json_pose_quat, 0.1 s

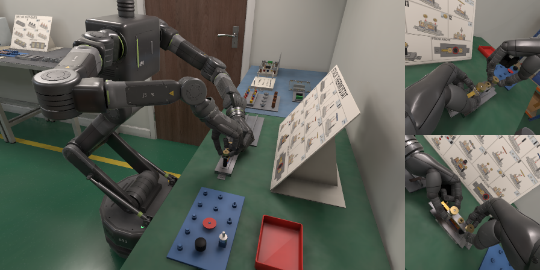R 509 -326 67, 0 0 -100, 95 30 0, 14, tips 15 30 124, 24 59 125, 6 60 125, -10 40 66, -22 39 59. L 513 -265 34, -32 -82 -47, -93 36 0, 5, tips 15 -32 124, 16 -61 125, 7 -44 65, -10 -42 57, -21 -41 52. Base. Camera 628 -962 491, -25 83 -50, 95 30 1
{"right": {"position": [0.509, -0.326, 0.067], "rotation": [0.001, -0.590, -0.808, 0.001], "gripper": 0.014, "thumb": [0.015, 0.030, 0.124], "index": [0.024, 0.059, 0.125], "middle": [0.006, 0.060, 0.125], "ring": [-0.010, 0.040, 0.066], "little": [-0.022, 0.039, 0.059]}, "left": {"position": [0.513, -0.265, 0.034], "rotation": [0.423, 0.484, -0.707, 0.292], "gripper": 0.005, "thumb": [0.015, -0.032, 0.124], "index": [0.016, -0.061, 0.125], "middle": [0.007, -0.044, 0.065], "ring": [-0.010, -0.042, 0.057], "little": [-0.021, -0.041, 0.052]}, "base": [0.000, 0.000, 0.000]}

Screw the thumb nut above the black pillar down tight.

{"right": {"position": [0.510, -0.326, 0.067], "rotation": [0.001, -0.751, -0.660, 0.001], "gripper": 0.000, "thumb": [0.016, 0.039, 0.122], "index": [0.023, 0.057, 0.125], "middle": [0.006, 0.056, 0.124], "ring": [-0.010, 0.040, 0.063], "little": [-0.021, 0.039, 0.056]}, "left": {"position": [0.514, -0.265, 0.034], "rotation": [0.424, 0.484, -0.707, 0.292], "gripper": 0.000, "thumb": [0.016, -0.041, 0.122], "index": [0.016, -0.055, 0.123], "ring": [-0.010, -0.043, 0.057]}}
